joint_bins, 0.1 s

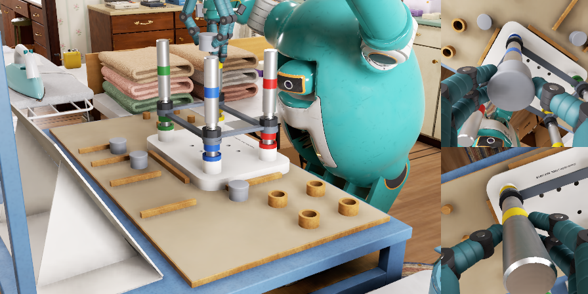R joints 125 74 -66 134 122 -88 16, 308 -122 236, 1 9 -100, 26 96 9, 20, tips 0 -17 143, 12 21 145, -12 19 145. L joints 138 59 -82 88 -59 104 1, 466 122 330, -2 1 -100, 49 -87 -2, 30, tips 0 23 144, 12 -24 146, -12 -24 146. Torso joints 428. Base. Camera 1012 1100 516, -47 -81 -35, -86 51 0

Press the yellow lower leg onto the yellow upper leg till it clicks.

128 128 129 127 129 127 128 11 128 128 128 128 128 128 128 128 128 128 128 128 128 128 128 128 32 128 128 128 128 128 128 128 128 128 128 128 128 128
